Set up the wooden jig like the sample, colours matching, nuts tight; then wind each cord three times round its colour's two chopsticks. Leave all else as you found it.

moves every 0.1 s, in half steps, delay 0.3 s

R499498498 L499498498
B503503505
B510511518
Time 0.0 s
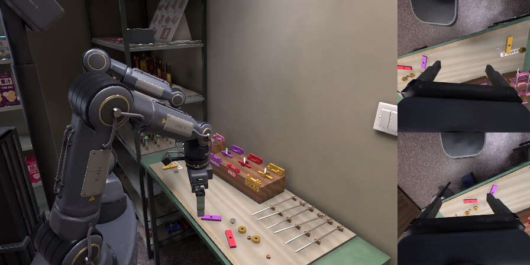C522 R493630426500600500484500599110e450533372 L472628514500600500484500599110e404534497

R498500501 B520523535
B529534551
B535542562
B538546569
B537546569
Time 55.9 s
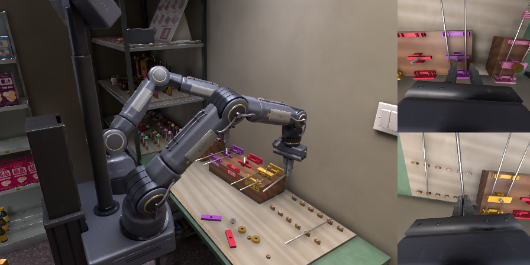C522 R575639483500600500419500558004e514555439 L520639560501600501458500591037e443553553

R440500544500410500500 L402494411500538500500
R439500545500410500500 L404494412498538501500
R438500548500410500500 L405494414499538503500
R440498547502412499500 L421492427499532503500
R439498545500412500500 L437494441498526501500
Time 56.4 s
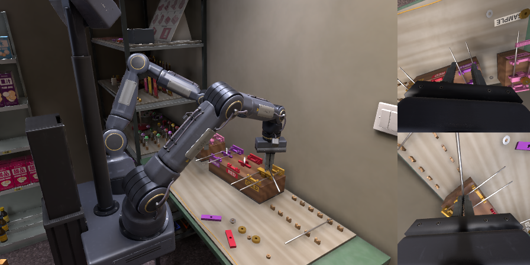C522 R560639495500600501402500482004e511553439 L496637537501600501490500600037e425541547

R439498545500410500500 L457496459498518501500
R440500547500410500500 L471498474500510500500
R440500547502410499500 L485498488500504500500
R440498544500412500500
R439498545500410500500
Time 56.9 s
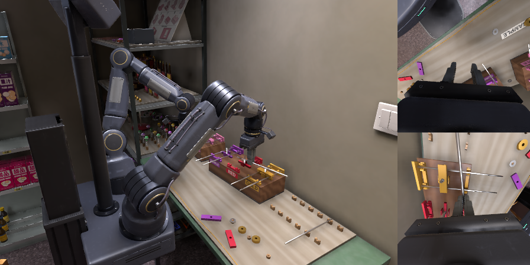C522 R544639507500600501444500417004e511553442 L479636522501600500514500599037e415537543

R440498544500412500500 L499500498
R442498543502416499500
R447500537500426500500
R458508530500440500500
R471518521500456500500
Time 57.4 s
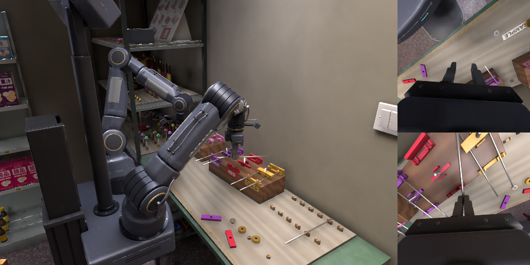C522 R528639520500600501526501404004e511556447 L478636521501600500514500599037e414537542

R485534510503476501500
R492546503
R499542498500498500500
R499526498
R499510498 L499498498
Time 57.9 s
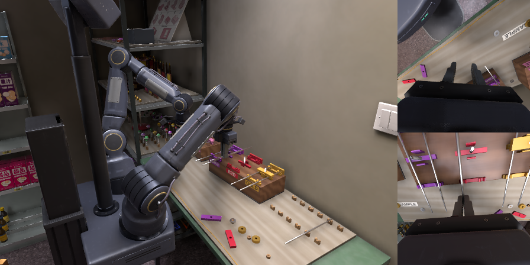C522 R521644525500600501557501418004e512560452 L478636521501600500514500599037e414537543

hold
hold
hold
R501504497
R503512498
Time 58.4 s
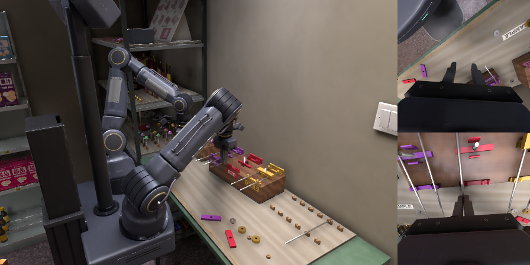C522 R521649525500600500558501418004e513561453 L478636521501600500514500599037e414537542

R503516498499502498500
R502518499
R502514499
R502512499
R503508501
R504504502
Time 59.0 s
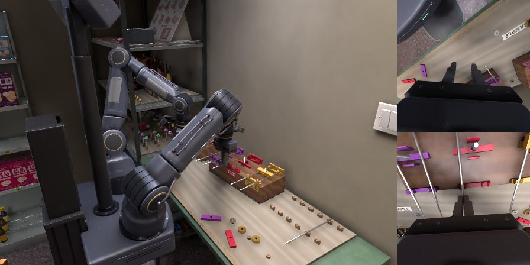C522 R522653525500600500557500418004e514562454 L478636521501600500514500599037e414537542

hold
hold
hold
R500498500502500499510
hold
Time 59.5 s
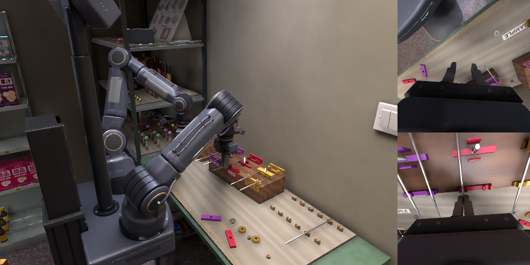C522 R523654526500600500557500418004e514563455 L478636521501600500514500599037e414537542

hold
R499498498
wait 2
R499492498
R499480498
R501460497500502500500
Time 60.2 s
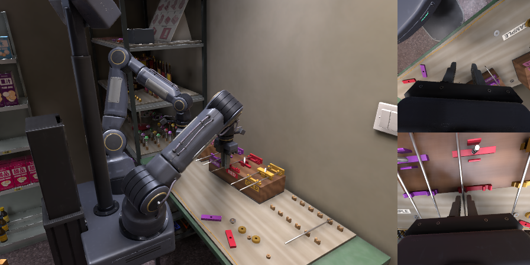C522 R523654526501600500557500418014e514563454 L478636521501600500514500599037e414537542

R505438492500508500500
R514434481500520500509 L502502492e510506508
R527450468500534500500 L507506481
R544476454500552500500 L521514462
R559496440500570500500 L534524439
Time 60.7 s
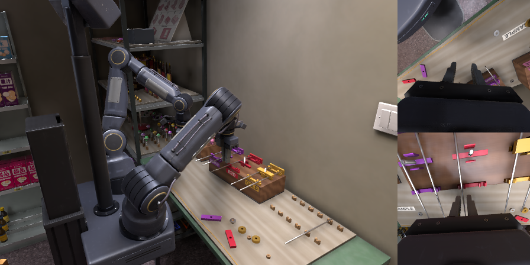C522 R525642523501600500549500413014e512559451 L479636520501600500515500599037e415537543

R567508430500582500500 L547534415
R571512425500586500500 L555542397
R572512424500588500500 L561544389
R572512424500588500500 L562546386500502500500
R572514424500590500500 L562548383
